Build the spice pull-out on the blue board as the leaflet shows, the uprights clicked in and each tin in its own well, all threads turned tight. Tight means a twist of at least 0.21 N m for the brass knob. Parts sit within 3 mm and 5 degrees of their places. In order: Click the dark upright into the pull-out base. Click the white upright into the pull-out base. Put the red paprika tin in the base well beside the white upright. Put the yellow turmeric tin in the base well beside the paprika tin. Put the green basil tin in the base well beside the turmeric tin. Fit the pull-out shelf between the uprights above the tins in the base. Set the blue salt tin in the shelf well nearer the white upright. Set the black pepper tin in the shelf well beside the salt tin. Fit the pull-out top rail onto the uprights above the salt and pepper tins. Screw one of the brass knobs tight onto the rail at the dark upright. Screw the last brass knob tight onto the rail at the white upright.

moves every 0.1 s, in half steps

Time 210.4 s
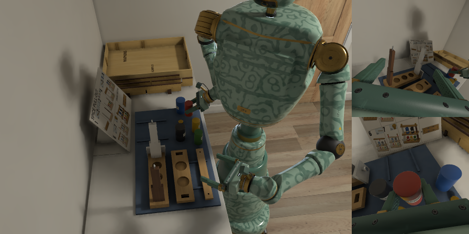C544 R502778547420560502502500600043e532704605 L523731421417511554555500584110e631715427

R447448416506478502500
R447448418504478502500e445516484
R449452418504478502500e445518478
R449456414504478502500e461522472
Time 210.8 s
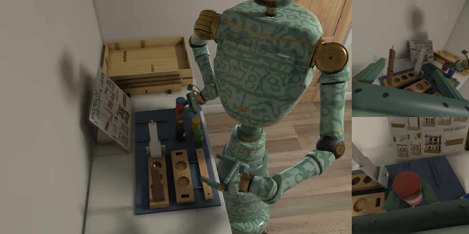C544 R491767529420559490485496599043e522708601 L523731421417511554555500584110e631715427

R453464410504484502500
R462476406502490500500
R470492403500498500500
R478514403496508500500
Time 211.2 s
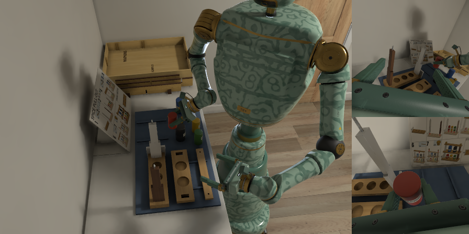C544 R483764508420558487481495598043e519718589 L523731421417511554555500584110e631715427

R490532406494516500500
R499546410492522498500
R507554414492526498500
R509560418492528498500
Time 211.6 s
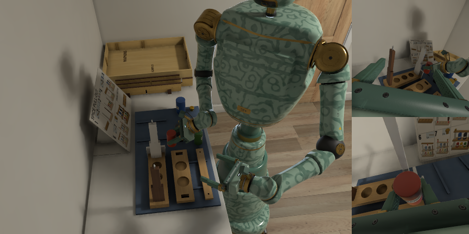C544 R482773491419558497496499600043e527731565 L523731421417511554555500584110e631715427

R499558424492526498500
R469552435492522496500
R440542452494516496500
R421528473
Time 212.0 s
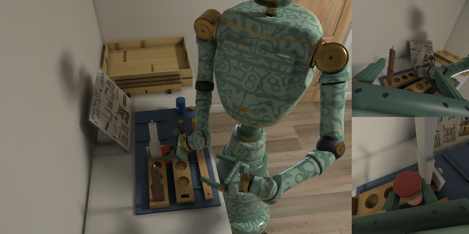C544 R473784475421560508513503599043e527733542 L523731420417511554555500584110e631715427

R422520489498502500500e443494476
R448526498
R474526501
R492514502
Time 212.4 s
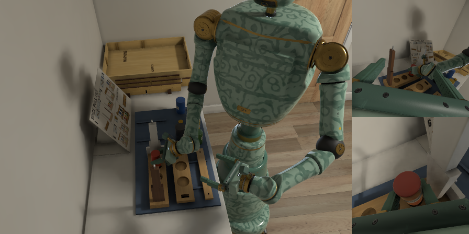C544 R463789474420560508513504599043e518732538 L523731421417511554555500584110e630715427

hold
hold
R500500502
hold
R502504500500500498500
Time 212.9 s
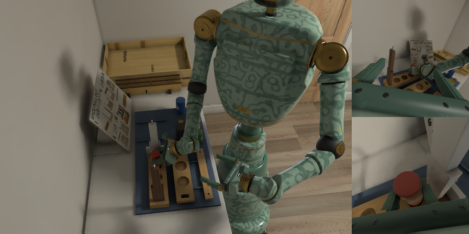C544 R463789474421560508513504599043e518732538 L523731421417511554555500584110e630715427

R504508500
R502514500
R500518500
R500520500
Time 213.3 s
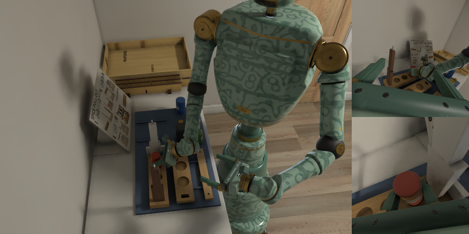C544 R463793474421561508513504599043e518732536 L523731421417511554555500584110e630715427

R502518500
R502518500
R500514500
hold
